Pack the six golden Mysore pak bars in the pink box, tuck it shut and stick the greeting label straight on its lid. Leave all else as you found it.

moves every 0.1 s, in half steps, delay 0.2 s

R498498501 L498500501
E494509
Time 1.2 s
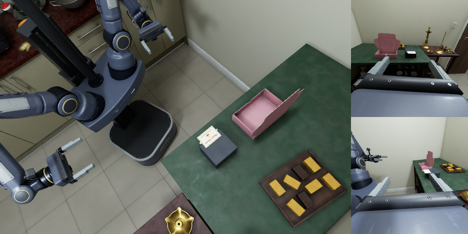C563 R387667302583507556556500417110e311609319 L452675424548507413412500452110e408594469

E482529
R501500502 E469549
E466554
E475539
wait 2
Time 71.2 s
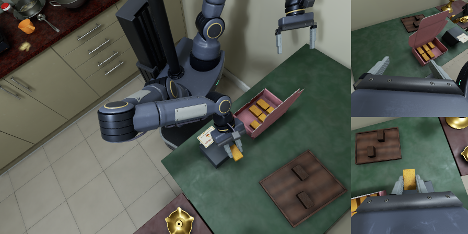C563 R519698304524584451411499455031e440615305 L588679397504564423400500495110e529597472

R543528608501490499500e642536472
R558530607501486501500e659544487
R563530603501484501500e655544509
R564530602500484500500e648544527
R560526595501486499500e626538540
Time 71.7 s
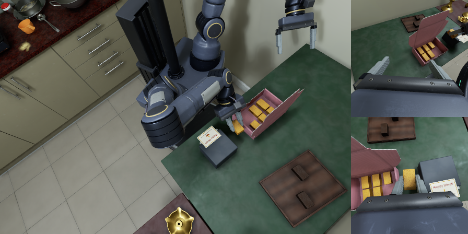C563 R528705333528584453414500449031e469619302 L589679397504564423400500495110e529597472

R546522575501488499500e593530539
R530514549500492500500e557520528
R514506523500496500500
hold
R497498500
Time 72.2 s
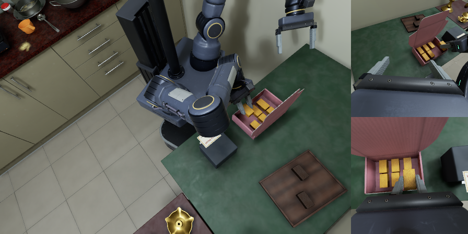C563 R540711352532584456420499440031e498628310 L589679397504564423400500495110e529597472

hold
R499502499
R502520496
R503540494
R504552493
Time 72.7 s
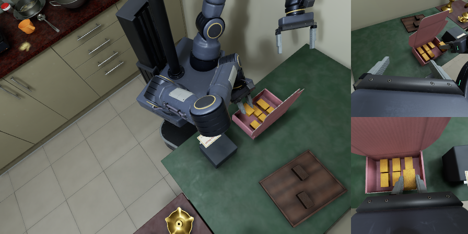C563 R540712352533584456420500440031e499629311 L589679397504564423400500495110e528597472

R504552493e526538492
R500546494
R499538496
R499532499
R500526500500498500508
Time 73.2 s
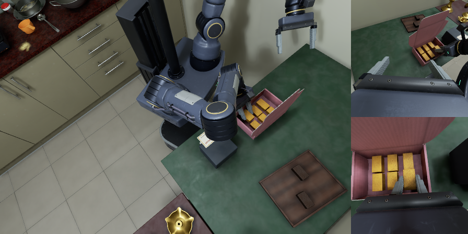C563 R542724350532584456420500440031e505637310 L589679397504564423400500495110e529597472

R500516500
hold
hold
hold
hold
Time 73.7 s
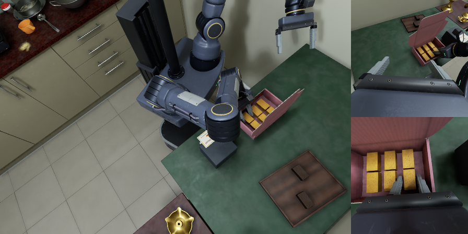C563 R542729350533584456421500439039e507640310 L589679397504564423400500495110e529597472

hold
hold
hold
R497498497
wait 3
R499482501
R497462503
R493440507e475464499
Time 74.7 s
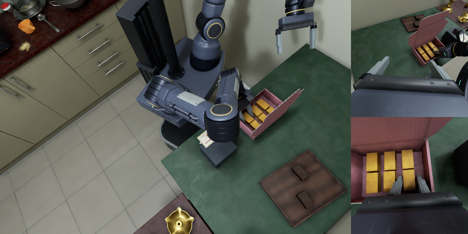C563 R542729350533584457421500439039e507640310 L589679397504564423400500495110e529597472

R488430508499498499497
R487424495497482497500
R488422481497464494500
R487428466496450493500e368450455
R488434462495444491497e347460456
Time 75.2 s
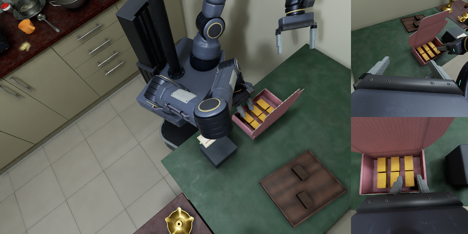C563 R541714351536583458424500435039e498630309 L589679397504564423400500495110e529597472

R491448464493452493500
R495464477494466494497
R499482490497482497500
hold
hold
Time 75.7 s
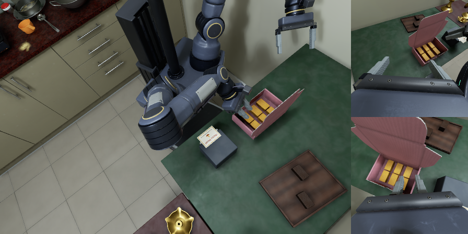C563 R538699342555579473456500410030e465619301 L588679397504564423400500495110e529597472

hold
B499501499
B495505493
B488514481
B480526467
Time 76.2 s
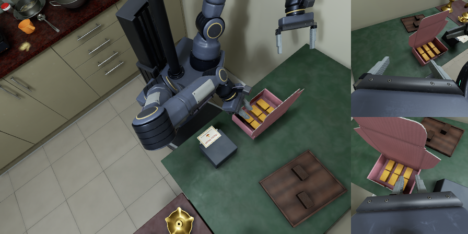C563 R538699342556579474458500409030e463619301 L589679397504564423400500495110e529597472

B473537455
B467544446
R500498503 B464549439
B462551436
B462552435
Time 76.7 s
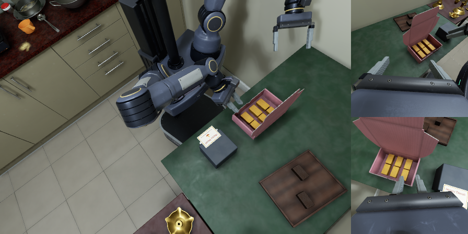C563 R528699352552579467447500415030e448619321 L585679400494564424400500508110e535597482

B465547441
B469543447
B474534457
B481525469
B489513482
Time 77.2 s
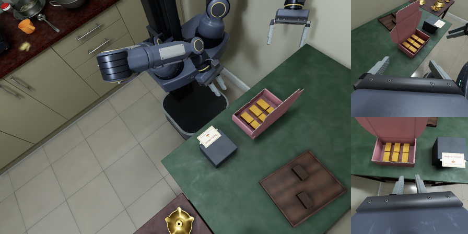C563 R513698372544579456430500429030e428619358 L579679406477564427405500530110e549597497

hold
hold
hold
hold
hold
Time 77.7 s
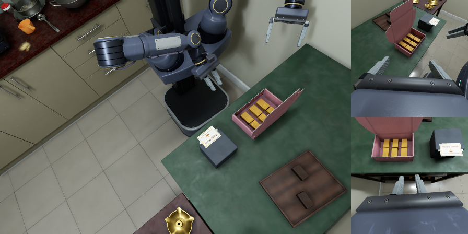C563 R510699377541579454425500433030e424619369 L578679407473564428407500535110e553597500

hold
hold
hold
L501496498
L508494492497504501500
L516490483496508500500
